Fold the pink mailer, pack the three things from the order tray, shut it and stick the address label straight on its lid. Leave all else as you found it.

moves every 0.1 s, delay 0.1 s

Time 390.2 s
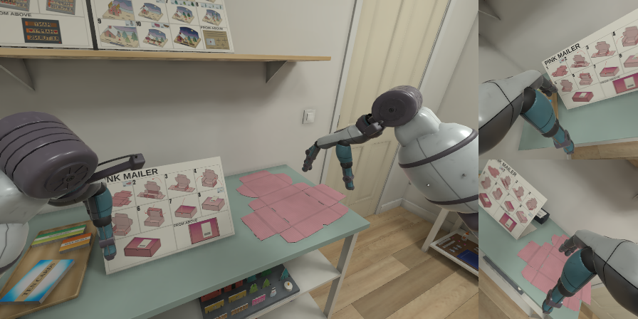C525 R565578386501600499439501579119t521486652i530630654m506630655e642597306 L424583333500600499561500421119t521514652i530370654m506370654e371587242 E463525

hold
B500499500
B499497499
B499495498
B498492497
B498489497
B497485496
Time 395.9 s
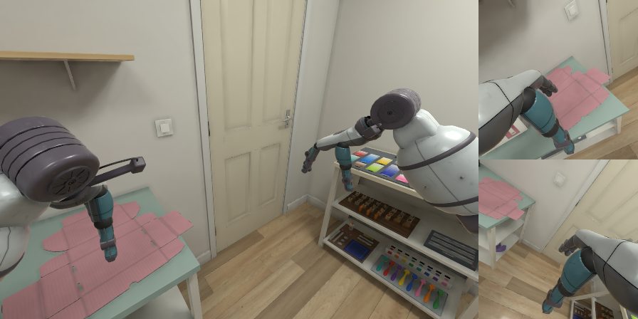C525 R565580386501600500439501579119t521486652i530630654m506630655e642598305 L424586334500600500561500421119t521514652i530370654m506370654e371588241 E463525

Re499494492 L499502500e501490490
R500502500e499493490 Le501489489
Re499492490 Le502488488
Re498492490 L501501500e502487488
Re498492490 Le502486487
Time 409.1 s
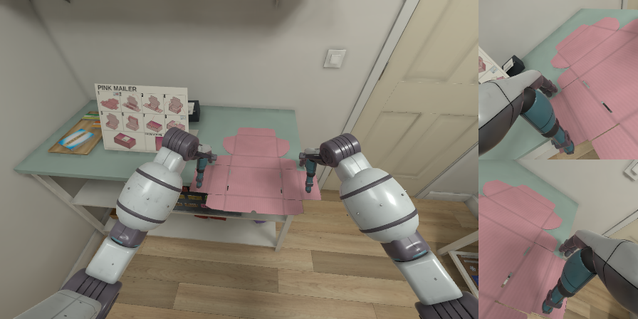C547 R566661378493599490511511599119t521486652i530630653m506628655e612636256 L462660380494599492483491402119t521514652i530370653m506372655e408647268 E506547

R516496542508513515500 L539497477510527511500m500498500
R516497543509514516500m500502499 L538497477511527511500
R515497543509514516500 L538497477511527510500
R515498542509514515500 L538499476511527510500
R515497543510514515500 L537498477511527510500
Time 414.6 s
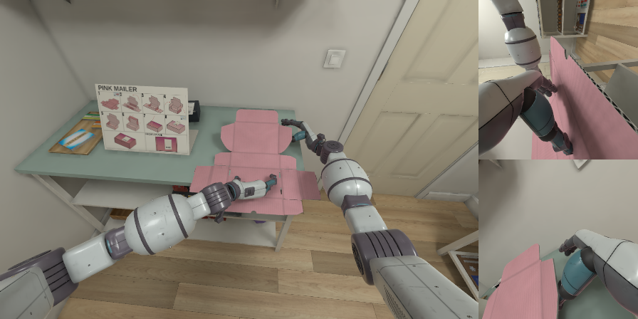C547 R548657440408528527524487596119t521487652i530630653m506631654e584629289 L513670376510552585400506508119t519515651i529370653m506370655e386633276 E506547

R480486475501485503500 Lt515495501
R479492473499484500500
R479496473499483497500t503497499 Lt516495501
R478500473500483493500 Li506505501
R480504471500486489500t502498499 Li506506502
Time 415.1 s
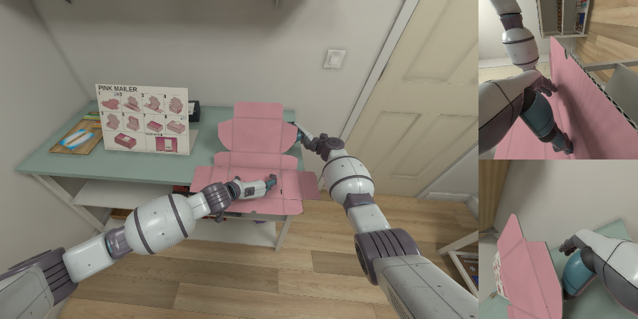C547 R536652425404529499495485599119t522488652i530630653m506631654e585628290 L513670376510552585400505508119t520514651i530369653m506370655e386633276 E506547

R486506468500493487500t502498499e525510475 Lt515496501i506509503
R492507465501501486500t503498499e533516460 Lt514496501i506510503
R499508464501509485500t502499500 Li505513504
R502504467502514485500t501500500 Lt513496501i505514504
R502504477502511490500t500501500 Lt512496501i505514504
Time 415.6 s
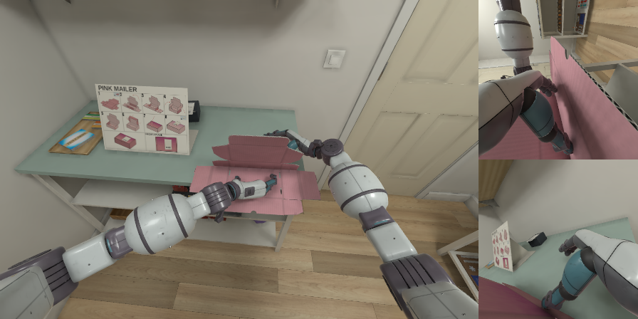C547 R532656408415552498490487599117t525492653i530630653m506631654e599633275 L513670376510552585401506508119t520514651i530370653m506370655e385632276 E506547

R500507488t501498499 Lt511495501i505514504
R499511496500501500500t500496499 Lt510496501i505515504
R499513498t499496499
R500513498t497497499
R500514497t495497499 Lt509496501
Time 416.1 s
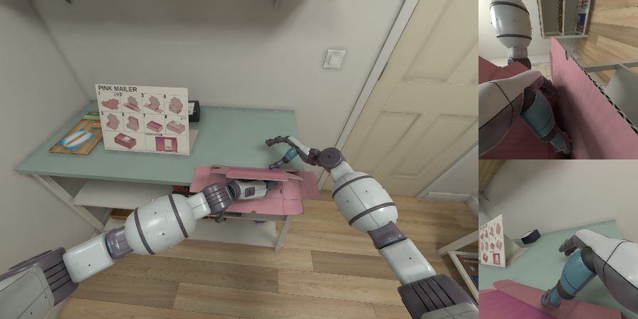C547 R532660403418557504496486599114t528495653i530630653m506631654e606635265 L514670376510552585401506508119t519513651i530373654m506370655e386633276 E506547

R499513498t492496499 Li505514503
Rt490495499 Lt508496501
Rt487494499
Rt485494499 Lt508497501
Rt484494498 Li505514503
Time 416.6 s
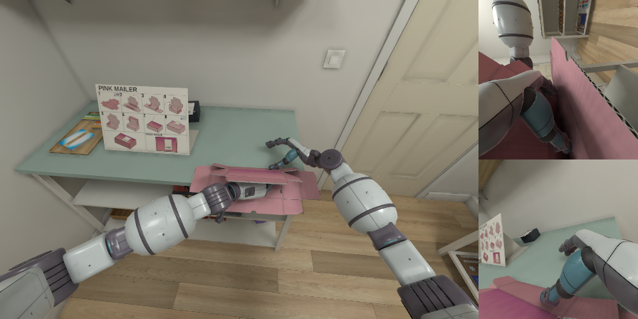C547 R533661402418556503496488599111t531499653i530630653m506631654e606636265 L514670376511552585401507508119t518512651i530374655m506370655e386633276 E506547

Rt483494498 Lt508497500
Rt482494497
Rt482494497 Lt508497501
Rt481494497 Lt503497501
R499508500t482493497 Lt508497501
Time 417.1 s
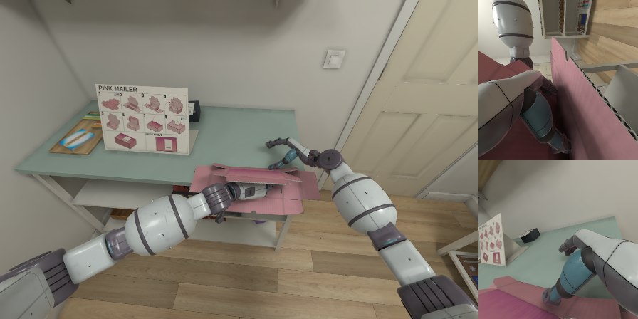C547 R532661402417556503496488599108t527501653i530630653m506631654e606636265 L514670376511552585401507508119t517512651i529375655m506370655e386633276 E506547

Rt482492497 Lt508497501
Lt509497501
Rt483492497 Lt509498501i506514503
Rt483492497
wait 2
R500496513502497502500
R501486527502495504500t483492497
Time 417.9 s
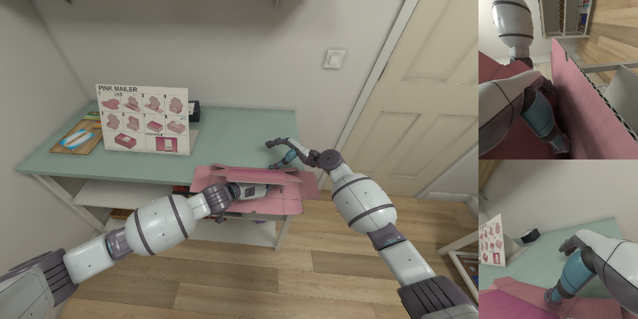C547 R532661402418556504496488599107t524502653i530630653m506631654e606636264 L514670376511552585401508508118t517511651i529375655m506370655e386633276 E506547

R504488541502493507500
R510498544501494508500t503494501
R522505534500502501500t510493502
R535505521500511490500t512493501
R545502509500516479500t509496500
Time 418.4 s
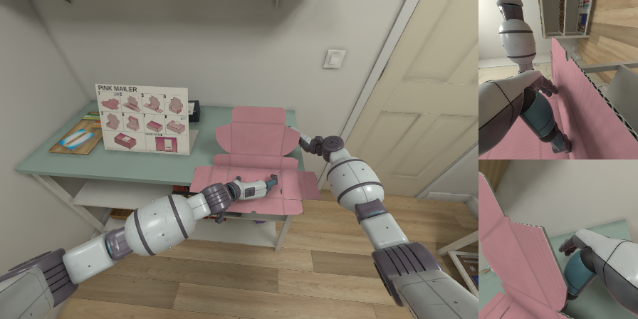C547 R536657418413549498490486599119t513491652i530630654m506631654e596630281 L514670375511552585401508508118t518511651i530376655m506370655e386633275 E506547

R546499502500516473500
R543496500500514471500e552473487
R539497499499513471500e541473493
R539496500497512470500
R538495497496511470500 L497510501
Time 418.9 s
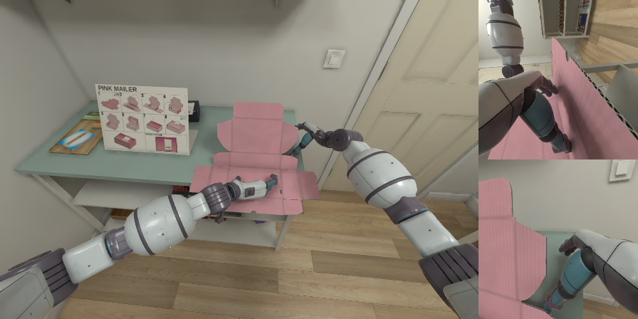C547 R559657421444581517510486599119t521487652i530630654m506631654e617620276 L514670376511552585401508508118t518511651i530376655m506370655e385633276 E506547

R525491479495505476500 L496499500
R509488455495498485500 L496487498
R498485440495493491500 L497486486499499503500i504511502
R495485436494491493500e534485468 L499491471499500503500t499502501i499497500
R494489435493488493500e533480471 L498499462t497504500i496486497
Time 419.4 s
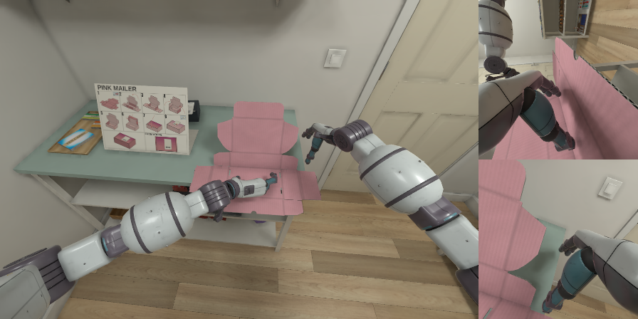C547 R571652405477596514510488599119t522487652i530630654m506631654e630614266 L513665373510553584400506508109t525509652i535389658m506370655e384631275 E506547

R493495436492484494500e531479473 L497500463499499502500t497504500i495484496
R489499445493480495500e525481479 L498501464498499502500i497488497
R485501457494477496500e517483488 L498501464
R478502476497473497500 L498500464499500501500t499500500
R471505490500468498500 L498501464499499502500
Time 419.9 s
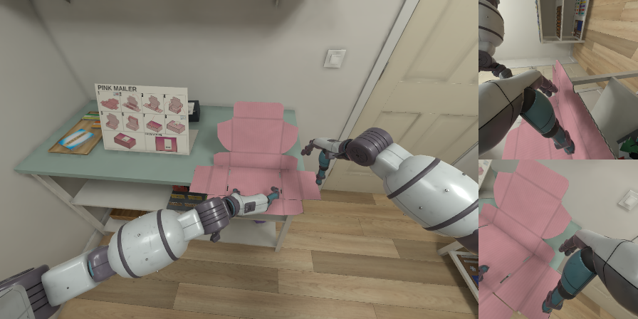C547 R567648376487599501481496598119t522487652i530630654m506631654e644605254 L512664354508555583400503508119t522514652i530371654m506370655e380634265 E506547

R467507499502466499500 L498501464498499502500
R467508502502466499500 L498501465
R468509504502466499500 L498506467499500501500
R469511507503466499500 L498514469499500501500
R469512509503466500500 L498521473
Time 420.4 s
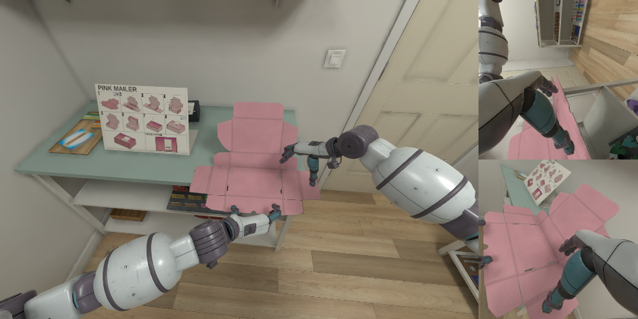C547 R552652374492600498431496572119t522487652i530630654m506631654e639604264 L511665336506557582400501507119t521514652i530372654m506370655e377637253 E506547

R469513509503466499500 L498526477
R469516509503467499500 L499531489
R469521508502470499500 L500532503
R474527505501477499500 L501527516
R480530503501485499500 L502518525
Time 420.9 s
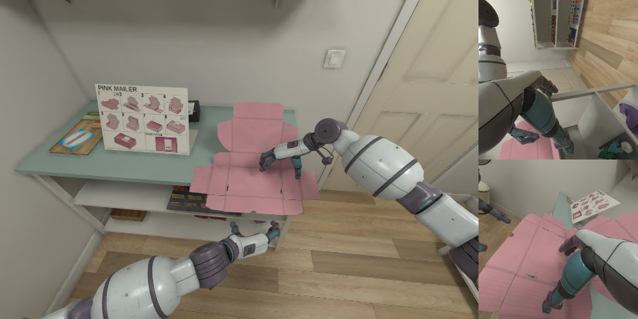C547 R537659378494600500402494521119t522487652i530630654m506631654e624608281 L510678328506557582400500507119t521514652i530372654m506370655e378640242 E506547

R489528501501493499500 L503509531
R496521500 L503504532
R500511500 L501501522
R502510499 L500502509
hold
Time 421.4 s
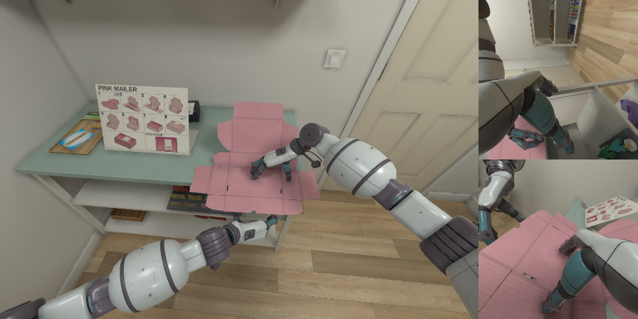C547 R531669379497600501400496507119t522485651i530630654m506631654e616611286 L511683342506557582400500507119t521514652i530372654m506370655e381640252 E506547

hold
Rt500502501
Rm500499501
hold
R502510499t500502500
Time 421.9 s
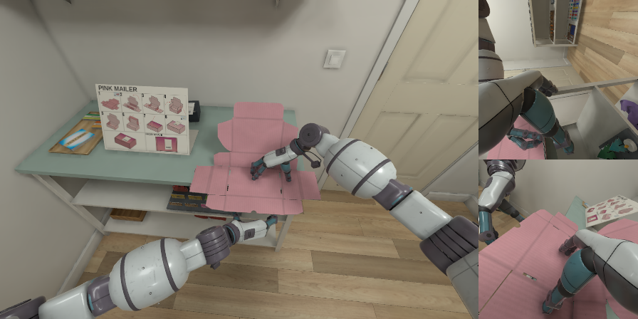C547 R531669379497600501400497507119t522486652i530630654m506631654e617611286 L511684342506557582400500507119t521514652i530372654m506370655e381640252 E506547

R502511500
R502512500t500503500 L501493501
Rm500498501 L502480500
L502468500500499500500
R502512499t499505501 L501465500m499499499
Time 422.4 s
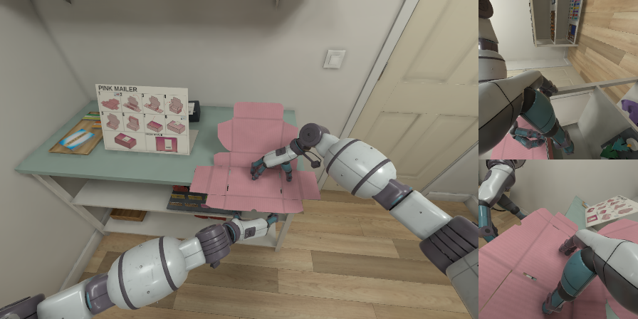C547 R531669380497600501400497507119t522485651i530630654m506631654e616611286 L512678342506557582400500507119t521514652i530372654m507371655e381640253 E506547

Rt499505501 L501465503
Rt499506501 L501466509
Rm500497501 L502469517m497498499
Rt500506501m500496501 L502473525m496498500
L502479531
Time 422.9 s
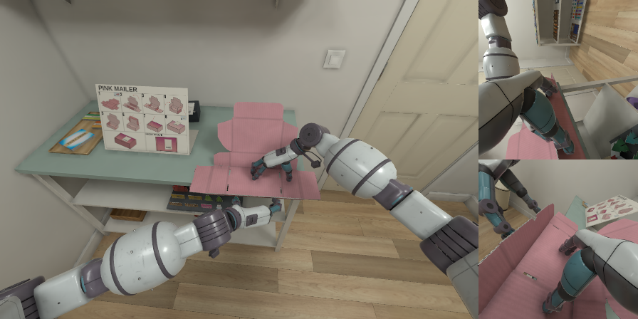C547 R532669380497600501400497507119t521486651i530630654m506632654e617611286 L512662346505557582400499507119t521514652i530372654m508370654e379636261 E506547

Rt500506501 L502487535m495500500
Rm500495501 L502496537m496501500
Rm500494501 L502505537
L502512532
Rm500494501 L501516521m501501500
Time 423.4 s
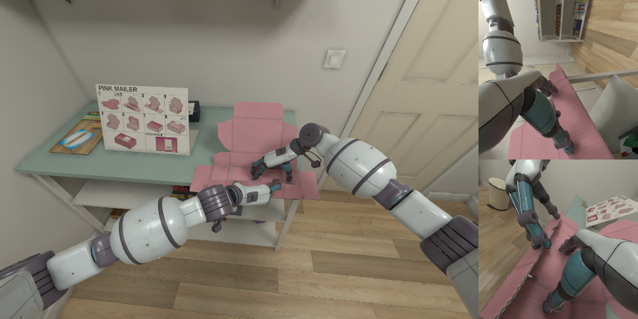C547 R532669380497600501400497507119t522486651i530630654m506632654e616611286 L513658362505557582400500506119t522514652i531372654m503369654e382631274 E506547

Rt499506501m500493501 L500518513i499498499m502501500
L500519510i499497499
R501512499499500503500 L500518508i501497499
Rm501493501
Rm501494501 Li504497499
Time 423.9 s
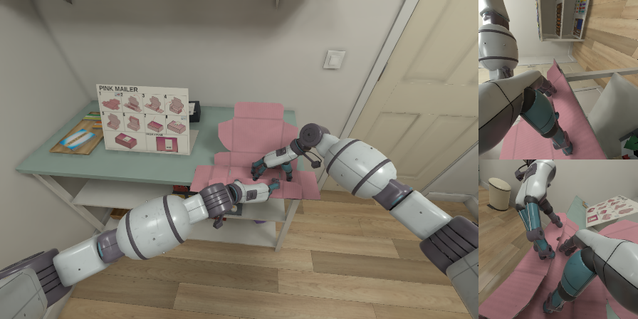C547 R532669380497600501400497507119t520486651i530630654m505630654e617611287 L514663366507556582400502507119t518514651i525371654m505370654e383632276 E506547

L500511508t505499501m501500501
Rt502506501
Lt506498501i506495499
Lt507498501
Rm501495501 Li507495499
Lt507498502i507495499
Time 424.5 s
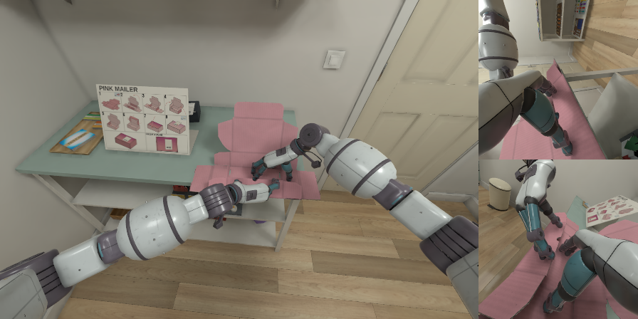C547 R532669380497600501400497506119t520487651i530630654m505630654e617611287 L514663366507556582400502507119t519514651i526371654m506369655e383632275 E506547

Rt502506501 Lt508498501i508496499
Li509497499
Rt503506502 Lt508498501m500500499
Lt508497501
Li507498500
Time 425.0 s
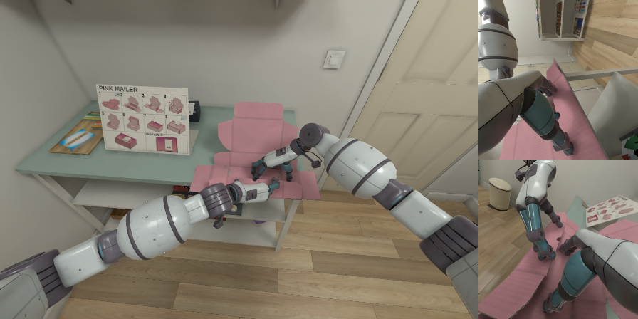C547 R532669380497600501400497506119t521487651i530630654m506630654e617611287 L514663367507556582400502507119t520515651i529369653m506370655e383632275 E506547

Rt503506502 Lt508496502
Rt503506501 Lt508496502i507499500m500500501
Rm501498501 L500508504t503489502i502504501m500504500
L499496499t501488502i501508502m500508501
L499486490499500502500t501488501i500512502m500511500
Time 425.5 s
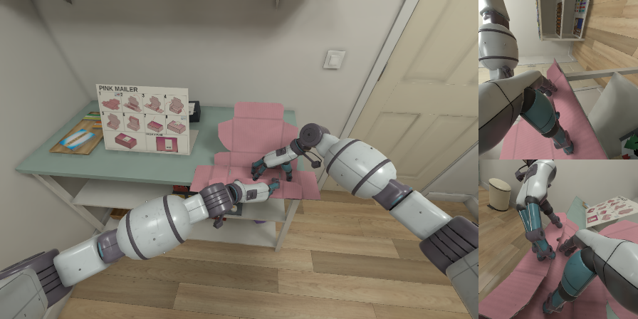C547 R532669380497600501400497506119t521486651i530630654m506629654e617611287 L513662366507556582400502507119t521514652i530368653m506370654e383632275 E506547

Rm501498501 L498484480t500488501i499514502m500511500
Rm500497501 L497491472t500490500i499512500m500511500
L498501467t500489500i500510500m500510500
R500513499m499497501 L496503470497497498500t500489500i500510500m500512500e493506479
L490498480489491492500t500489500i500510500m501512500e495508479
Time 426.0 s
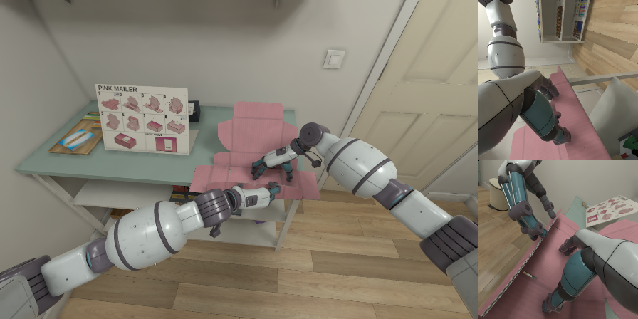C547 R532669380497600501400497506119t522487651i530630654m507630655e616611286 L512656355506557582400501507089t522495653i530387655m504385654e380632270 E506547

Rt501505501m499498501 L484491491483485487500t500489500i500511500m502512500e499509480
L484485496480482484500t500491500i500511500m501509500e502510480
Rm498498501 L484483496480481484500t500498500i500505500m500505500
L484483495480482484500t500498500i500504500m500505500
Rm498499501 L483486498480482483500t500496500i500504500m500502500
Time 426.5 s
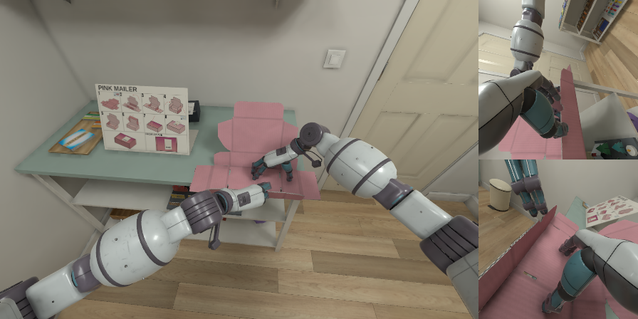C547 R532669379497600501400497506119t523486651i530630654m507629655e616611286 L505651347503576565405522479059t522481653i530403655m506401654e379636259 E506547

Rt500506501 L481490506480481483500t500501500i500501500
L478495512480481484500t500501500i500501500
Rm498499500 L477498515481482484500t500501500i500499500m500501500
Rm498499500 L477499516481482484500t500499500
L477499516481482484500
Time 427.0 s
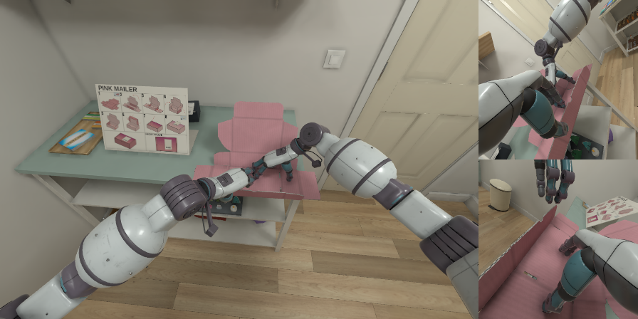C547 R532669379497600501400497506119t522486651i530630654m506630655e616611286 L495646348513592537427534441057t522481653i530405655m506403654e380640252 E506547

L477498516481481483500
Rm498500500 L476499515480481483500
Rt500506501 L476500515480482484500
L476500516481482484500
L476501515481482484500
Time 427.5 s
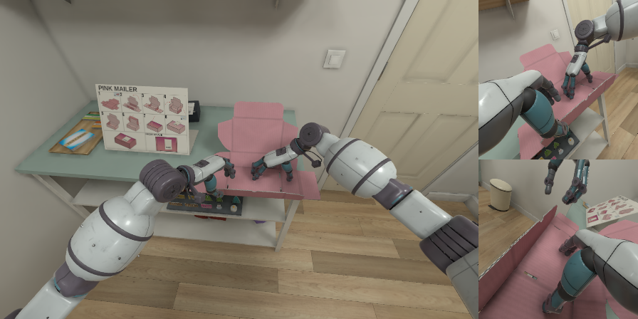C547 R532669379497600501400497506119t522486651i530630654m506630654e616611286 L484644354534593511461524411056t522480653i530404655m506404654e383643247 E506547

L476501514481482484500
Rt499505502 L472504513484485482500
L463515510492491478500e496504465
L461520507499496478500e491501458
Rt499506501 L474514503502498487500
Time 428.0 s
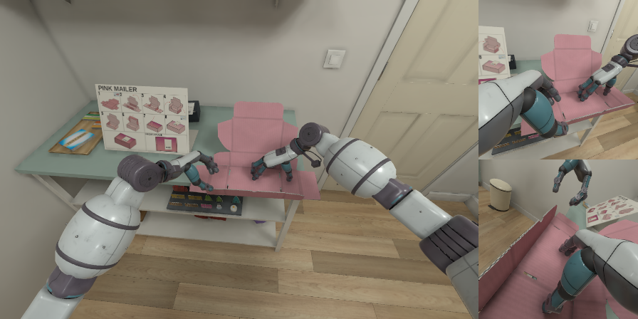C547 R531669379497600501400497506119t522486651i530630654m506629654e616611286 L471645359562578498491505401056t522480653i530404655m506404654e385646238 E506547

Rm499501501
Rm499502501
L502503502
hold
hold
